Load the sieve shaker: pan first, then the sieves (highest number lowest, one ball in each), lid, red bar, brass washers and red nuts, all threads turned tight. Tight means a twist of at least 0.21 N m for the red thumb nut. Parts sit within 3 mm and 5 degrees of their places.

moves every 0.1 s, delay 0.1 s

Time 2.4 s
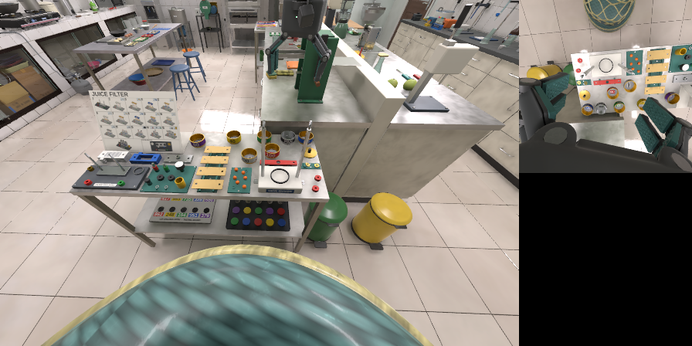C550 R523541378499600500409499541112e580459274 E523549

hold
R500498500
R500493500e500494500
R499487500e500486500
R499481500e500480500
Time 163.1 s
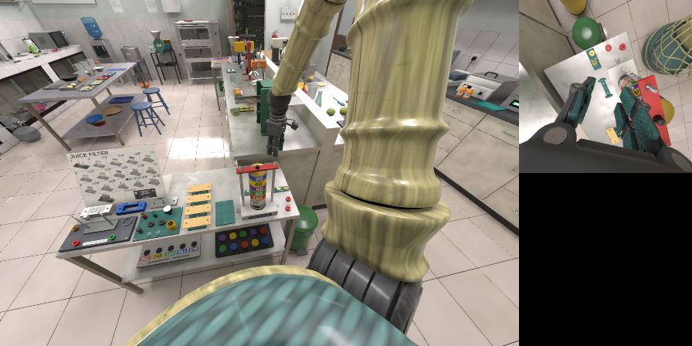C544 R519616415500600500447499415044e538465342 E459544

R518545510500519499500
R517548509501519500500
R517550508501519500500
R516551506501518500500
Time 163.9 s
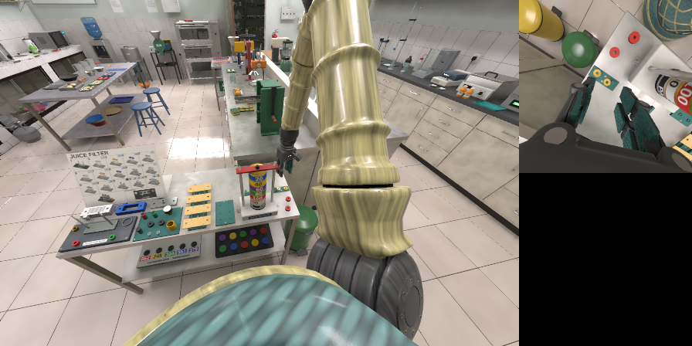C544 R533658423500600500410499456044e534492372 E459544

R509544502501514500500
R508540502501512500500
R507532501501510500500
R504524500501507500500
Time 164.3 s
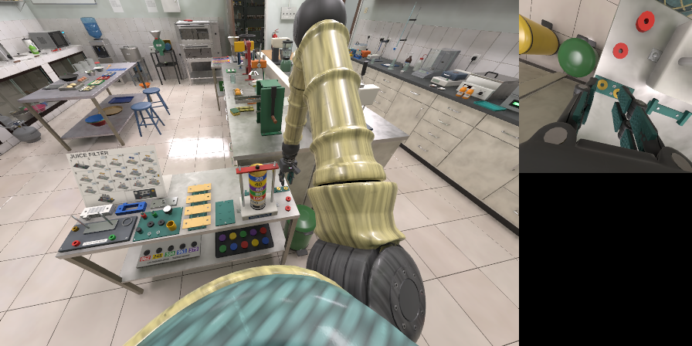C544 R538679424500600500403500476036e534508383 E459544

R501512500500504500500
hold
hold
hold
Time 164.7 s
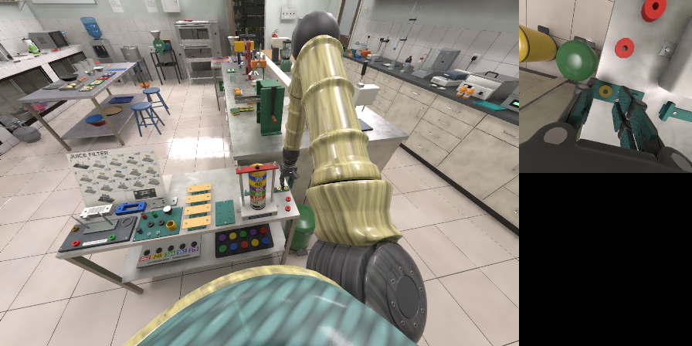C545 R539685424500600500401500483036e534514386 E459544

hold
hold
hold
R502504500
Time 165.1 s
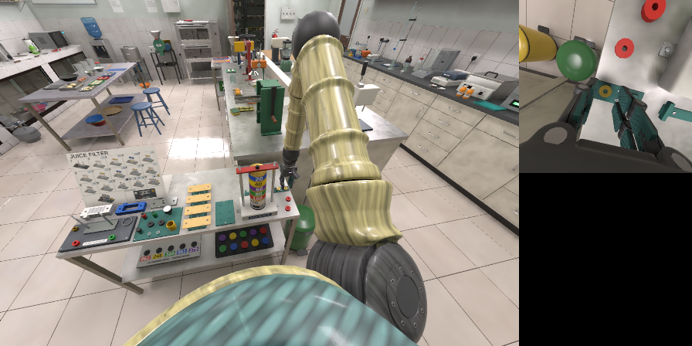C545 R539685424500600500401500483036e534513386 E459544

R503509500
R502512500
R500511501
R500508500
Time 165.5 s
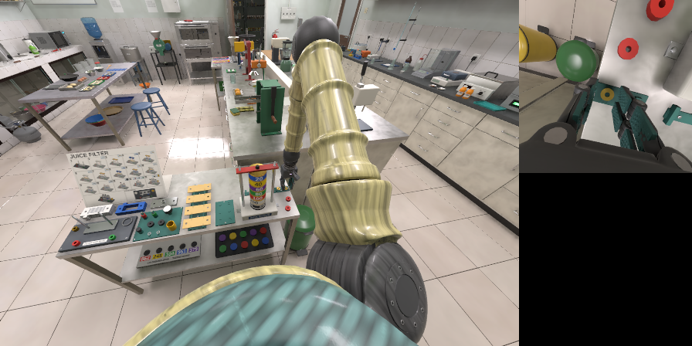C545 R540689425500600500401500483036e535516388 E459544

R500504499
hold
hold
R499500499500500501464
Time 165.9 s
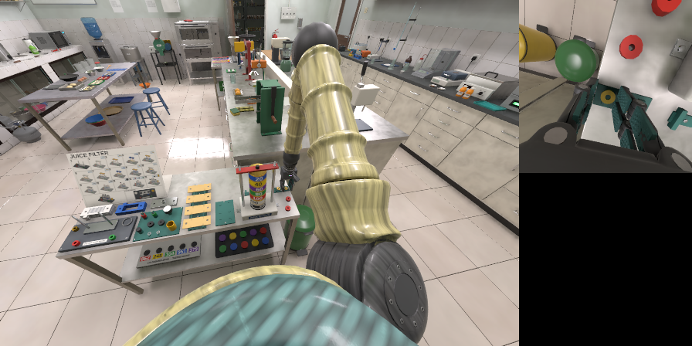C544 R540691425500600500401500483036e536519389 E459544

hold
hold
R500499500
R500498500
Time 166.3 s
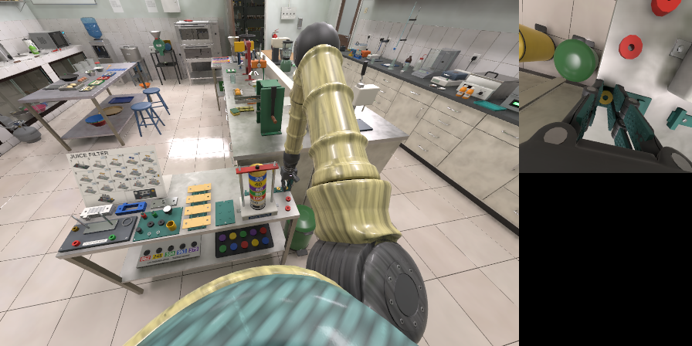C544 R540691425499600500401499483019e537519389 E459544

R500494500
R500489499
R500482499
R499475499
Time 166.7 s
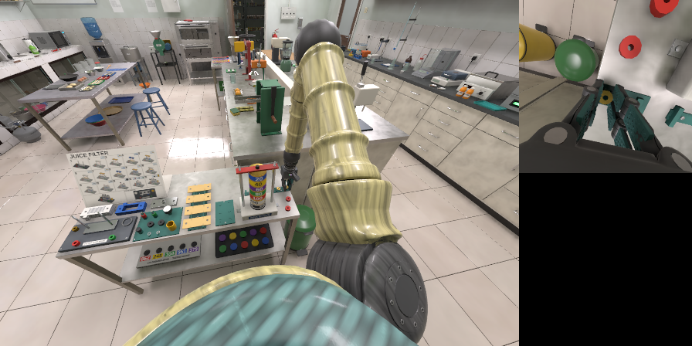C545 R540689425499600500401499483019e537517388 E459544

R496467498
R492460496500500499500
R489453495
R487449493
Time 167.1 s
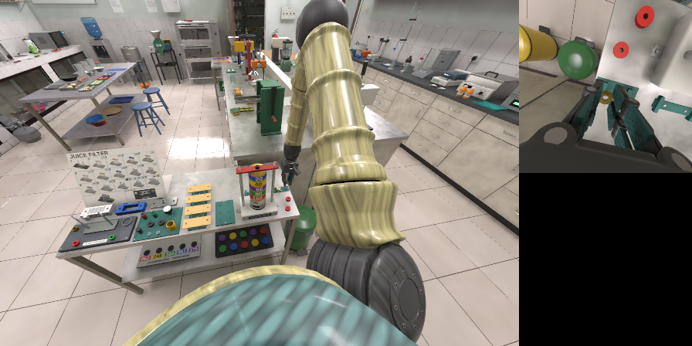C545 R539676424499600500401500483019e535505382 E459544

R485447492e482459468
R485448491e482461466
R483448491e484462464
R483447490e484463462
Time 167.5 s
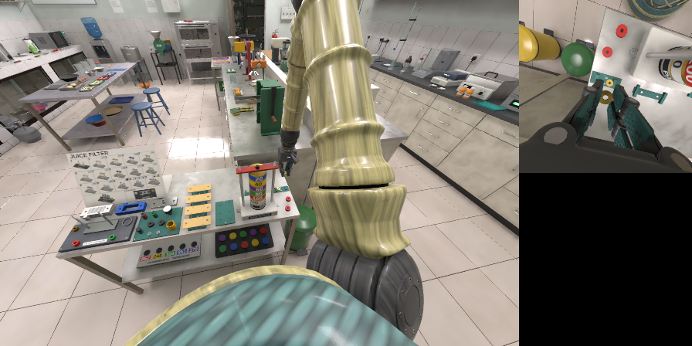C544 R533653421500600500401500483019e528488368 E459544

R483448489e484465461
R482449487
R482451485
R483453484
